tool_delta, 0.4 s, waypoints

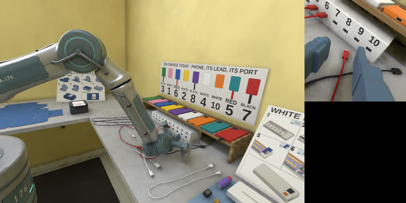R 142 383 676, 47 32 82, 88 -12 -46, 40. Base. Camera 426, 1 28 96, 100 -4 0

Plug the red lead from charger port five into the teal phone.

R496493544499499499478 B500500500
